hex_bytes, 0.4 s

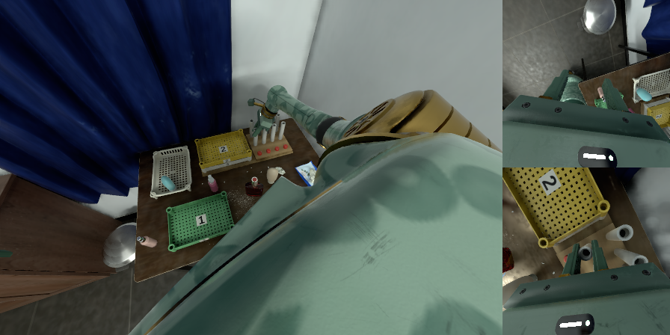R 18 591 594, -42 91 0, -2 -1 100, 21. L -571 425 9, -4 100 8, 24 -7 97, 63. Base. Head -47 57. Camera 704, 0 84 55, 100 0 0

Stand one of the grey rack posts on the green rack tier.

9297D25FD800800800FF38008008008008008006C9800800800800800
